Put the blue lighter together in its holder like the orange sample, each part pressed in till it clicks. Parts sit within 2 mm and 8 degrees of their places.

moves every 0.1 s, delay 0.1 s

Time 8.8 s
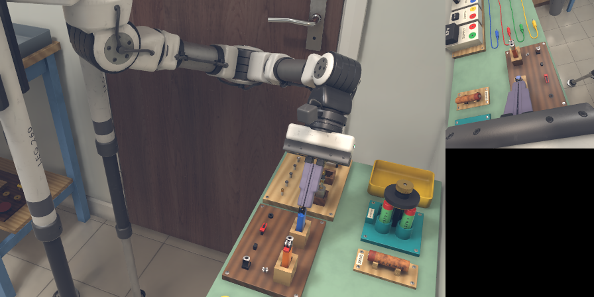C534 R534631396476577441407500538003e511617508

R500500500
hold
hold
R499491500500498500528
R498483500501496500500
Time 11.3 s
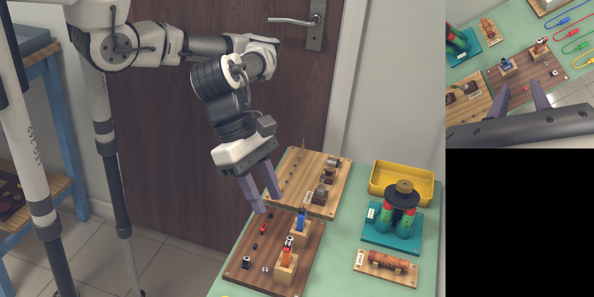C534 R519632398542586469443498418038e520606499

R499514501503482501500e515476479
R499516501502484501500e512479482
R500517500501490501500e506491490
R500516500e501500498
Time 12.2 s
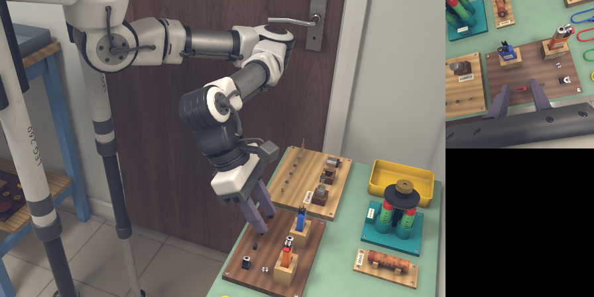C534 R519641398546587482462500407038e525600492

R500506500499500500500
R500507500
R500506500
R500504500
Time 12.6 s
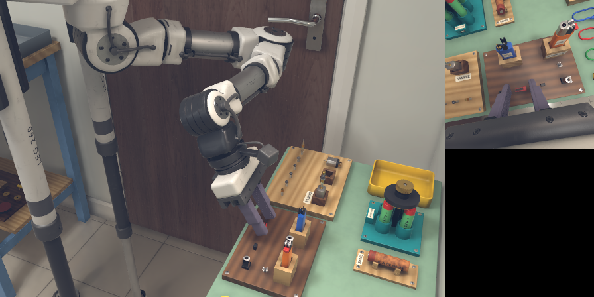C534 R519644398546587481462499407034e524601493

hold
hold
R500500500500500500466
hold
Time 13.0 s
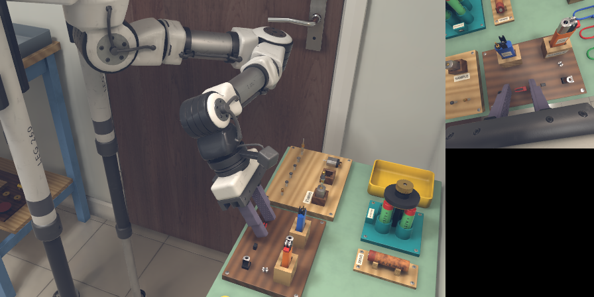C534 R519644398546587481462500407022e524601493

hold
hold
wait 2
R500491500
R500480500
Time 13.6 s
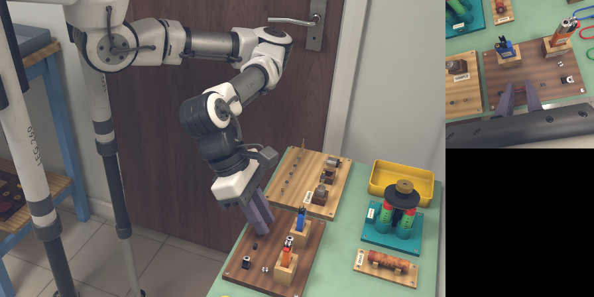C534 R519643398546587481463499407021e524601493

R502468500e505479497
R505461498e507461498
R514459495e505461497
R523463492
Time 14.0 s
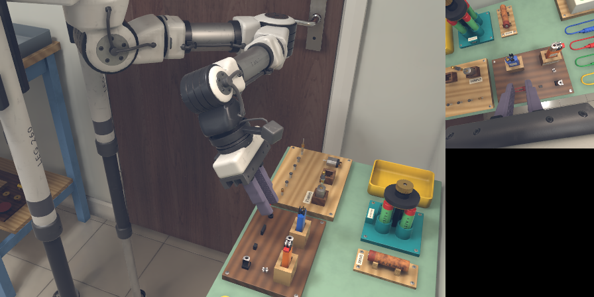C534 R522628397546587481462500407021e527588492

R531479490
R532495489
R522506492
R509510496
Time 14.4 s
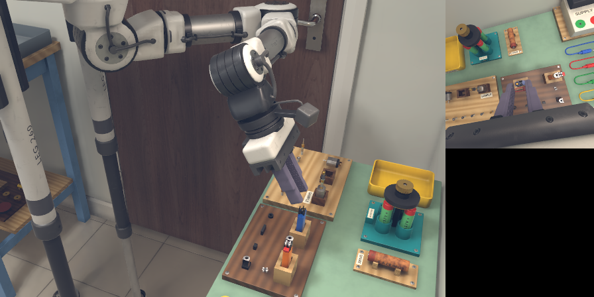C534 R533624393546587481462499407021e527586491

R502508499
R500504500
hold
hold
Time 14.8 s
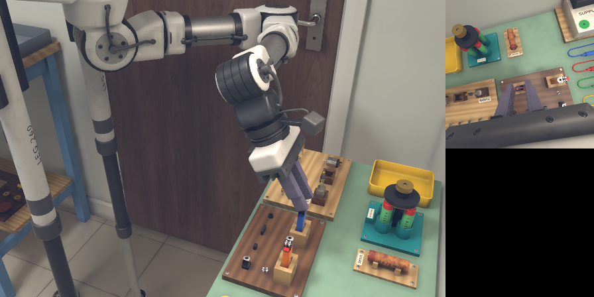C534 R534626393546587481462499407021e527587492

R501501499
R502502499
R501503499
R500503500
R500504500
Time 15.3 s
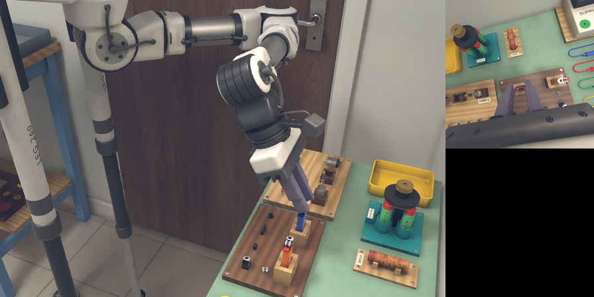C534 R534627393546587481462499407021e527587491

R500504500
R500503500
hold
hold
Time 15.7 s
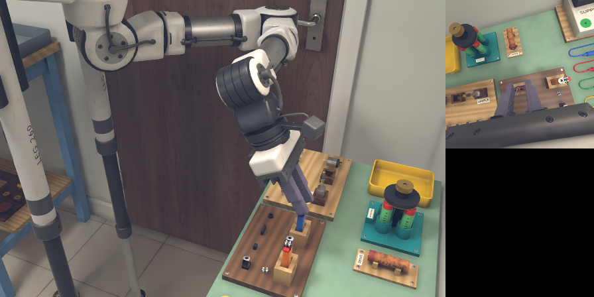C534 R534627393546587481462499407021e527588492

R500500500
R500498500
hold
R501498499
hold
R500500500
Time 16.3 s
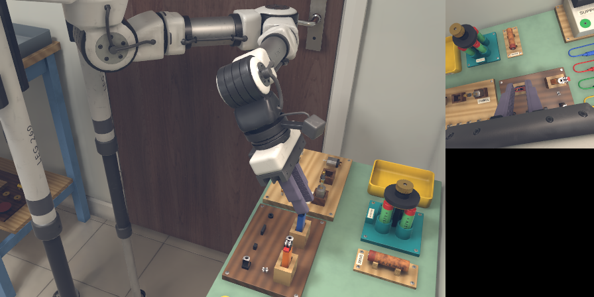C534 R534627393546587481462499407021e527587491

R500503500
R500504500
R500503500
hold
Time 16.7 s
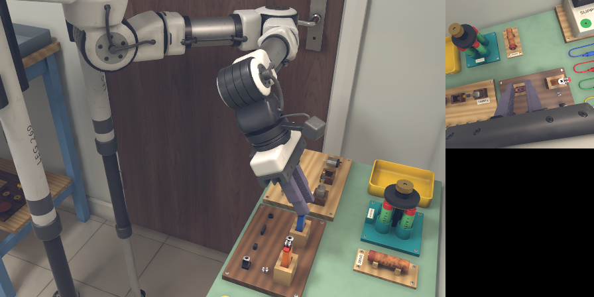C534 R534628393546587481462499407021e527588491

hold
R500502500
R500505500
R500506500
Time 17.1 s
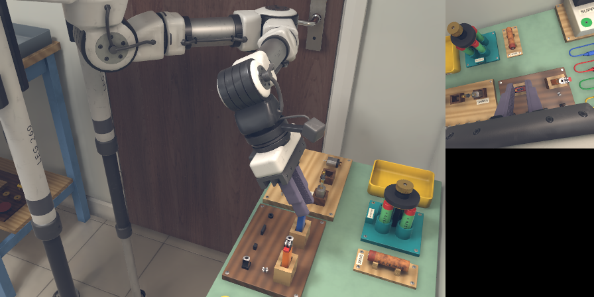C534 R534629393546587481462499407021e527588491

R500505500
hold
hold
R500504500
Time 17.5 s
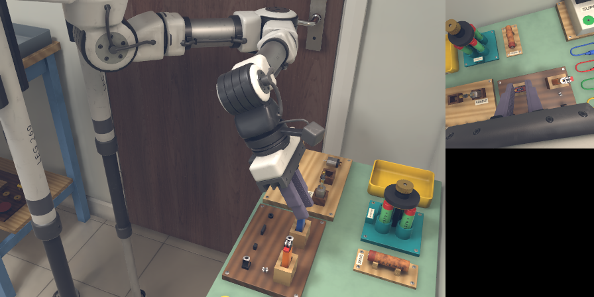C534 R534630393546587481462499407021e527589492

R500506500
R500508500
R500510500
hold
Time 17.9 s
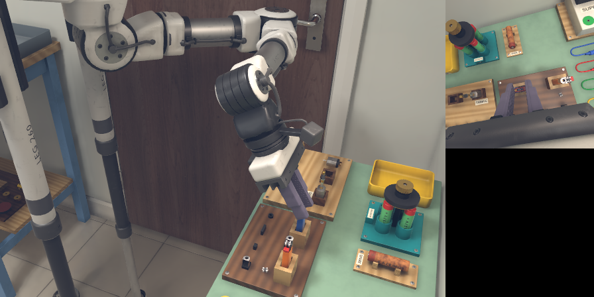C534 R534630393547586481462500407021e527589492

hold
R500510499
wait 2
R500506499
R500503499
R500500499
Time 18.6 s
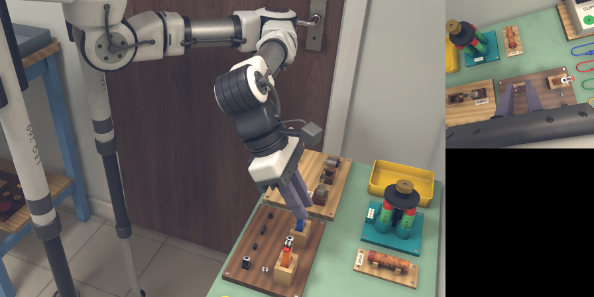C534 R534630393547586481462500407021e527589491

R500497499
R500496499
hold
R500499500
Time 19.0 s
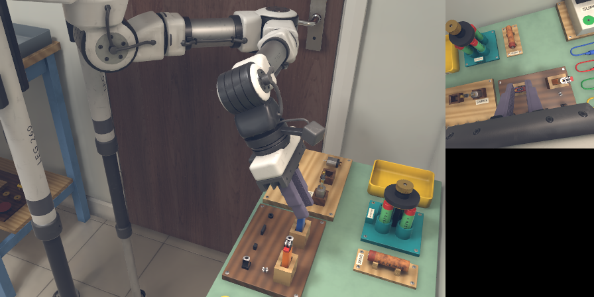C534 R534629393546587481462500407021e527588491

hold
hold
hold
R500503500
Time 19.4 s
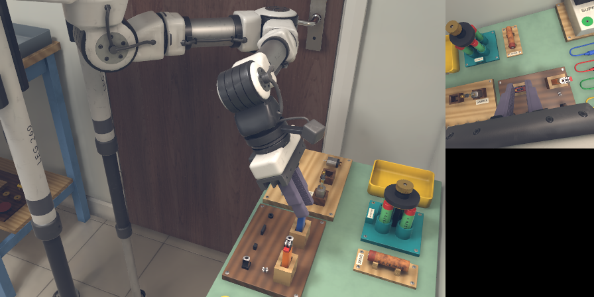C534 R534629393546587481462499407021e527588492

R500506500
R500508500
R500509500
R500512500
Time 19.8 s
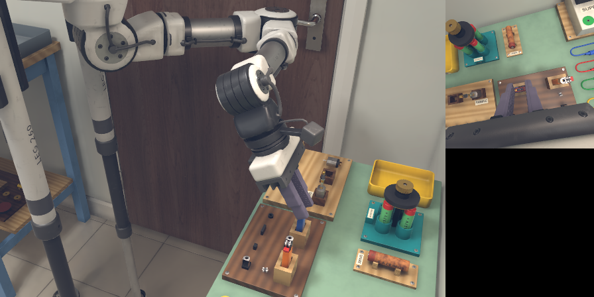C534 R534630393547586480462499407021e527589492

R500514500
R500514499
hold
hold
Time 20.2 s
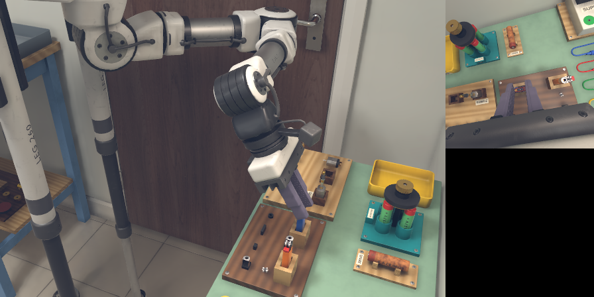C534 R534630393548586481463500407021e527589491

R500511499
R500508499
R500505499
R500502499
R500499499
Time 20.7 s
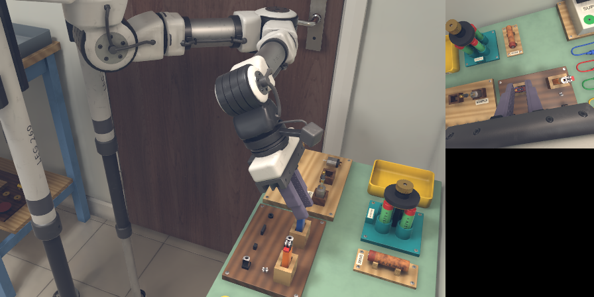C534 R534630393547586481462500407021e527589491

R500497499
R501497500
hold
hold
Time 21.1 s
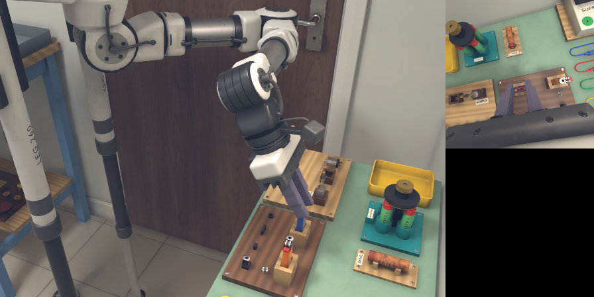C534 R534629393546587481462499407021e527588492

hold
R499503500500500500509
R499504500
R500503500
hold
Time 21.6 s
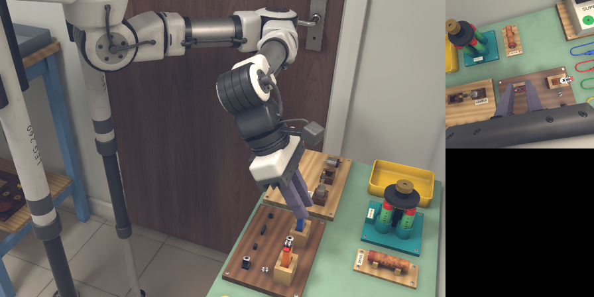C534 R534630393546587481462499407022e527589492

hold
hold
hold
R500501500500500500510
R500501500500500500509
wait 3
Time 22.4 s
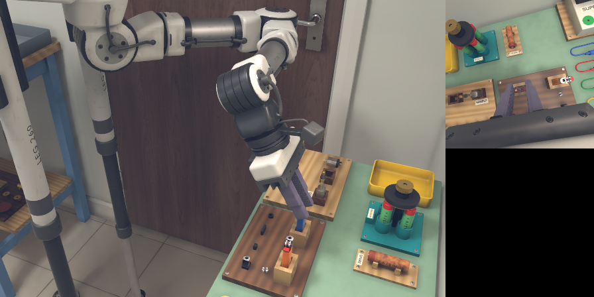C534 R534630393546587481462499407031e527589492

hold
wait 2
R500495500500499505481
R499491500501497510500
R497491500501494514500
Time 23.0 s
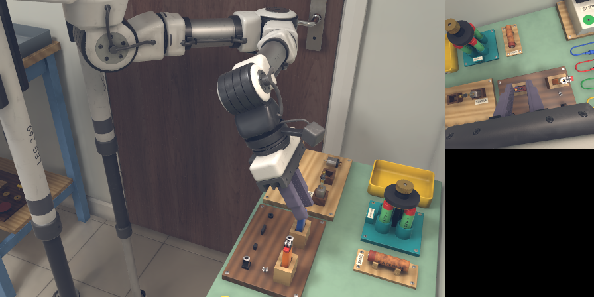C534 R534629393542589481463498407021e527589491

R496495501501493517500
R496498502500493519500
R495499502500493519500
R495498502501493519500
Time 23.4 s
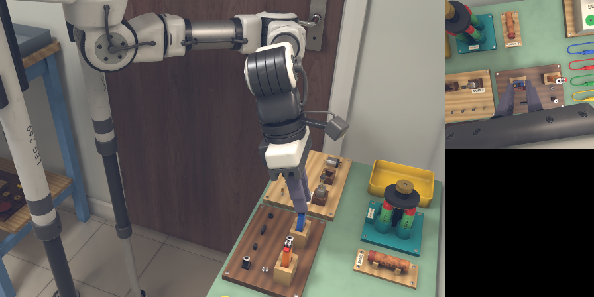C534 R532627393521597485474490404021e527591490

R495499502501493519500
R497502502501494516500
R498504501500495512500e500503499
R498504500500497507500e500500501
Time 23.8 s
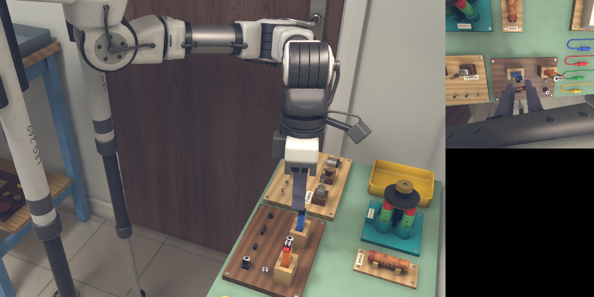C534 R531627394498599486486486402021e527594489

hold
R500500500
hold
hold
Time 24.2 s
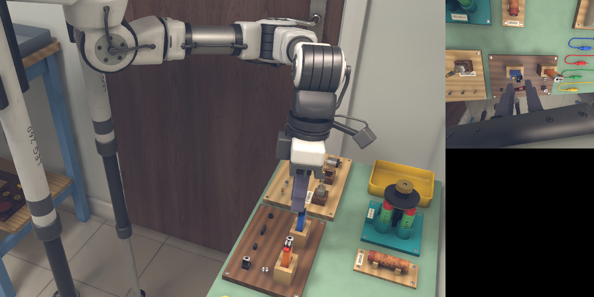C534 R530628394494599486488485402021e527594489

R500501500
R499502500
R499504500
R500505500
R500505500
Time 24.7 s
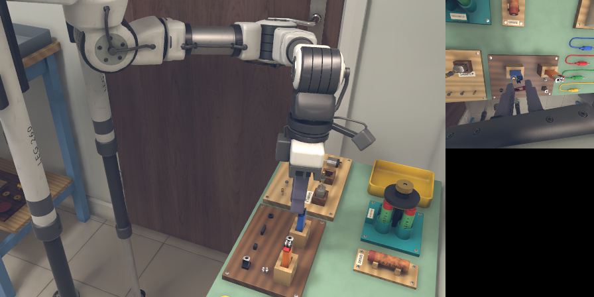C534 R530629394494599486488485402021e527594489

R500505500
hold
hold
hold
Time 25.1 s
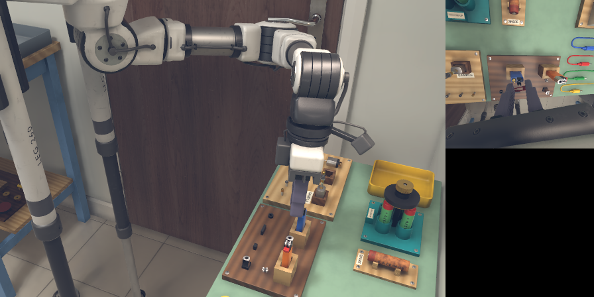C534 R530630394494599486488485402021e527595489

R500504500
R500507500
R500509500
R500510500
hold
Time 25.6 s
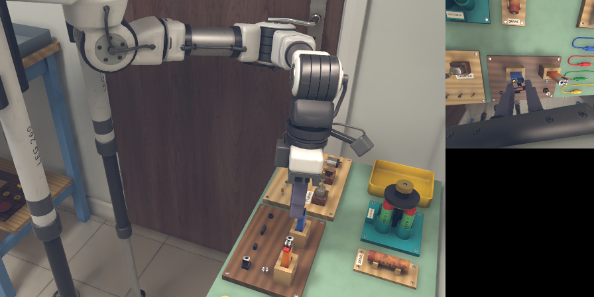C534 R530631394495599486488485402021e527595490

hold
R500506500
R500503500
R500500500
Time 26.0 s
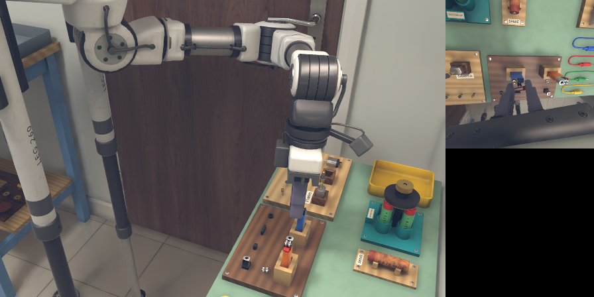C534 R530631394495599486488486402021e527595490

R500497500
hold
hold
R500499500
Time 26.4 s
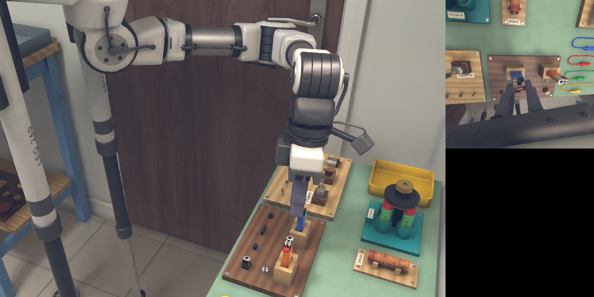C534 R530631394494599486488485402021e527595490

hold
hold
hold
R500491500500501500506
R497483499500500499500
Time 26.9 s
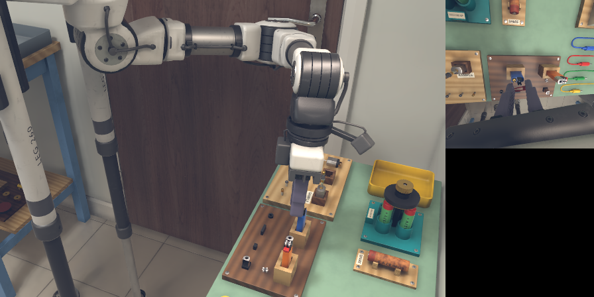C534 R530629394494599486488485402021e527594489

R486484493501500495500
R474491486503499491500
R470501477504499489500
R473511470504499487500
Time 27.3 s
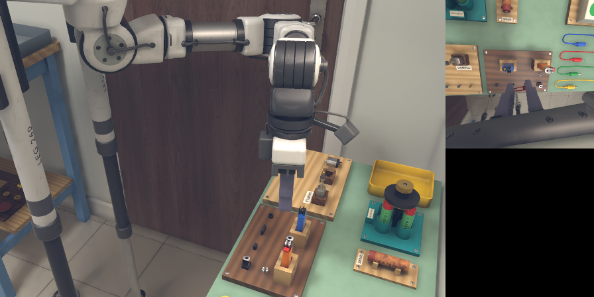C534 R522625389505599490488490401021e530587482

R480522468504499487500e507493451
R487529470504499487500e505499454
R493532480503499490500e502505467
R497532490502499493500
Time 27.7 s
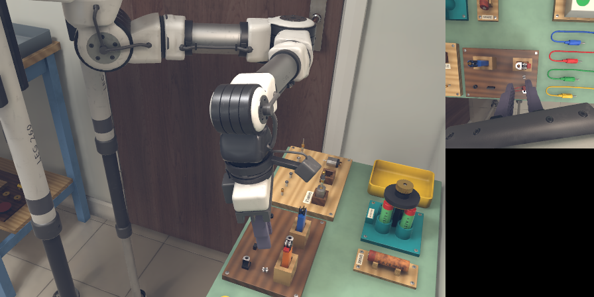C534 R516636377523597496488499401021e532586464

R500523497
R500517499500500499500
R500509500
hold
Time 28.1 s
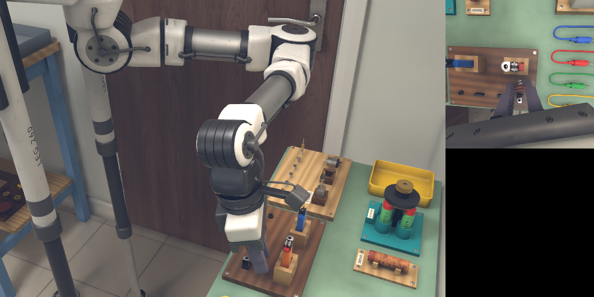C534 R516644376525597497489500401021e532589462

hold
hold
R500501500500500505500
R500504500501501510500
R500506500502501512500
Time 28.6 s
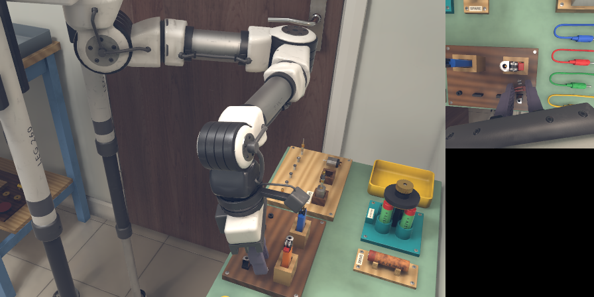C534 R516644376521598497488499401021e532591464

R499506499502501511500
R499505499501500507500
R500505500
R500504500
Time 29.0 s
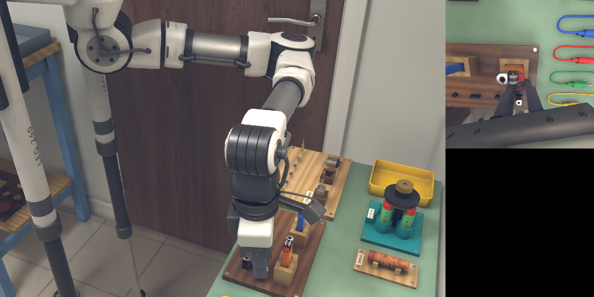C534 R515646376508600499488500401021e532593464

hold
hold
R500501500500500500490
hold
hold
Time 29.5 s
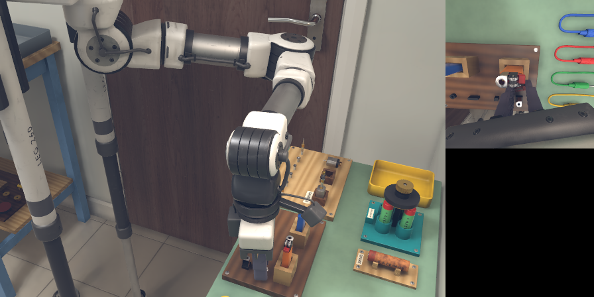C534 R515647376509600499488500401021e532594464

hold
hold
hold
R500501500500500500506
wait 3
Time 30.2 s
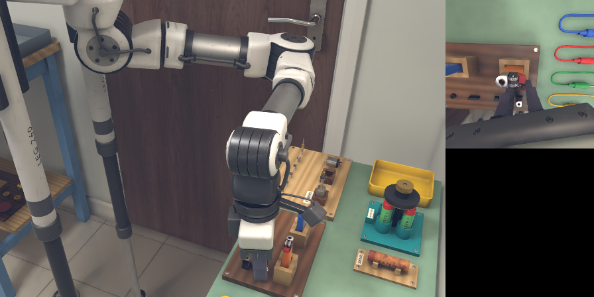C534 R515647376509600499488500401021e532594464

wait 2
R500493500499500497500
R500486500499500494500
R500483500499500490500
R500488500499500488500
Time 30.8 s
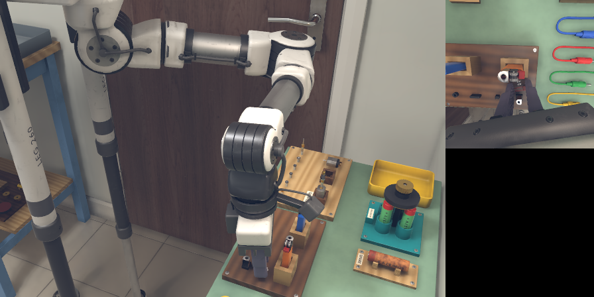C534 R515643376514599498488499401021e532590464

R500499500499500491500
R500508500499500495500
R500508500
hold
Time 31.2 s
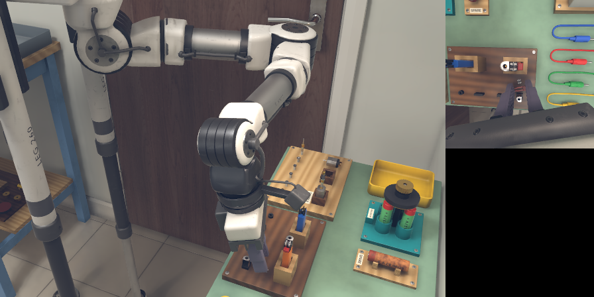C534 R515644376525597496487500401021e532588462

hold
R500502500501500505500
R501504500501499510500
R501505500501499512500
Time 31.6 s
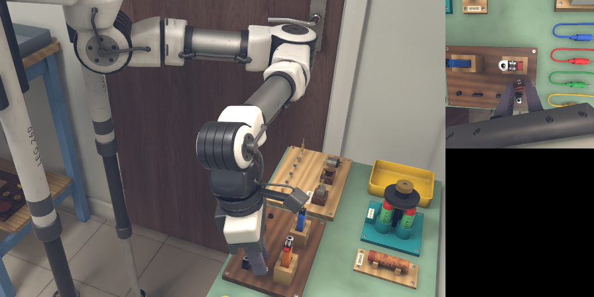C534 R515644376521598497488500401021e532590463

R500505500501499511500
R499506500501499507500
R500506500
hold
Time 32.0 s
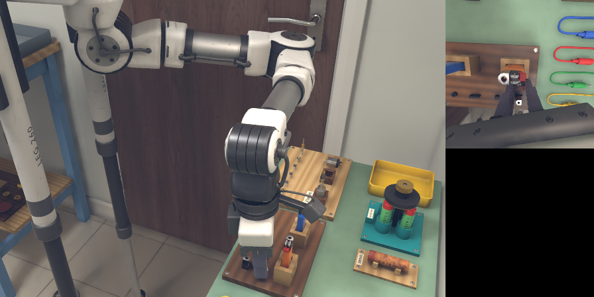C534 R515647376508600498489499401021e532593464

hold
R500501500500500500490
hold
hold
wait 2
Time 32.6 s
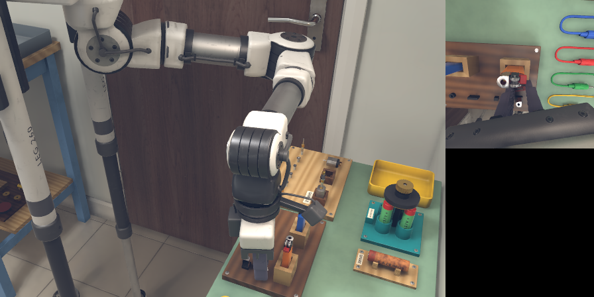C534 R516647376508600498489499401021e532593464

hold
hold
hold
R500501500500500500506
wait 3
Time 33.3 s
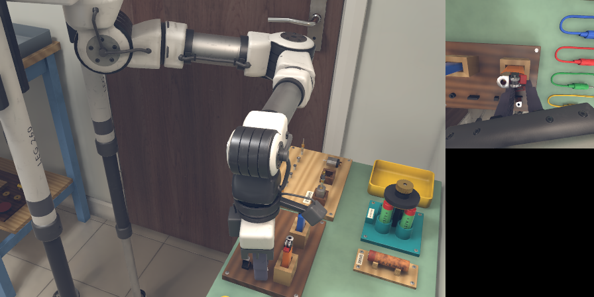C534 R516647376508600498489499401021e532593464

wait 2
R500493500500500497500
R500486500500500494500
R500483500499500490500
R500488500498500488500
R500499500499501490500
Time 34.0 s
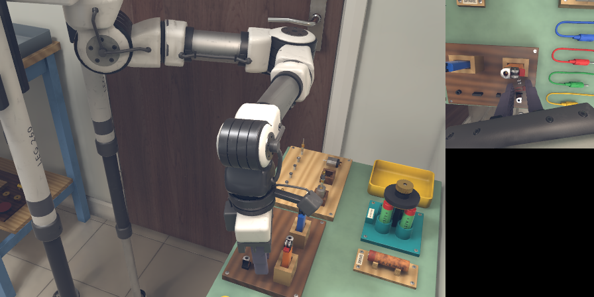C534 R516642376519598497489499401021e532588463

R500508500500501495500
R500508500500500498500
hold
hold
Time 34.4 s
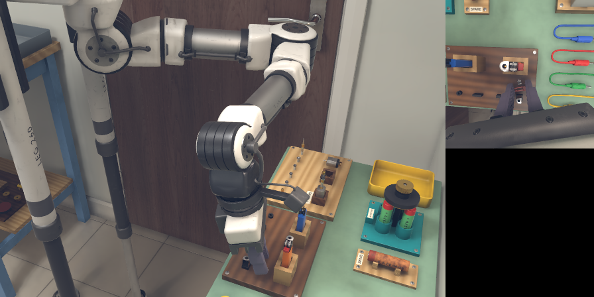C534 R516644376526597497489500401021e532588462

hold
R500502500500500505500
R500504500501500510500
R500505500502500513500
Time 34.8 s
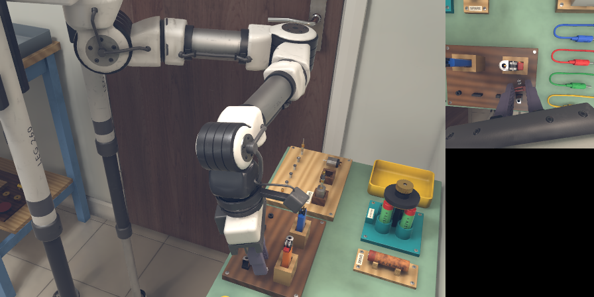C534 R515644376522598497489499401021e532589463

R500505500502500511500
R500505500501500507500
R500505500
R500504500
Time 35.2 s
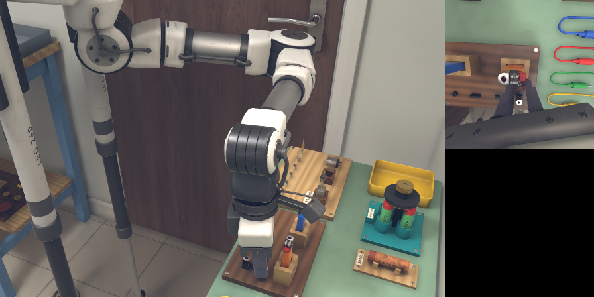C534 R515646376508600499489500401021e532592464

hold
hold
R500500500500500500490
hold
hold
